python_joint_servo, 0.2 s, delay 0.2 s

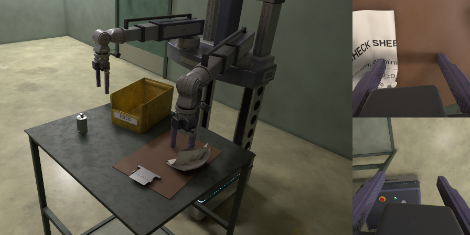R joints 3 79 79 0 -90 7, 608 -202 17, 0 0 -100, -17 -98 0, 80. L joints 19 138 147 0 -89 -28, 702 392 17, 1 0 -100, -16 -99 0, 80. Torso joints 545. Camera 1398 955 623, -67 -57 -47, -68 72 9
right.servo_j([0.057, 0.079, 0.079, -0.001, -1.567, 0.119])
right.gripper.move(0.080)
left.servo_j([0.329, 0.138, 0.147, 0.003, -1.556, -0.493])
left.gripper.move(0.080)
torso.move(0.545)

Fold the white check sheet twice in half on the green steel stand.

left.servo_j([0.310, 0.129, 0.138, 0.014, -1.572, -0.333])
